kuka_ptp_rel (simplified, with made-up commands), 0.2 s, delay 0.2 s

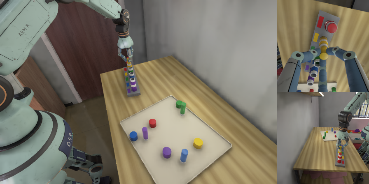R joints -41 51 70 -4 54 63, 467 416 130, 0 1 -100, 94 -35 0, 15, tips 0 -14 146, 15 9 146, -14 8 146. Torso joints 310. Base. Camera 328 -394 551, 16 74 -66, 95 -30 -11

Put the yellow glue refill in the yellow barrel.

PTP_REL {A1 0.00, A2 0.13, A3 0.02, A4 -0.01, A5 -0.16, A6 0.01}
GRIP(14.5)
SET_thumb({thumb_x 0.0, thumb_y -9.1, thumb_z 4.0})
SET_index({index_x 13.0, index_y 6.1, index_z 6.0})
SET_middle({middle_x -12.2, middle_y 8.0, middle_z 6.1})
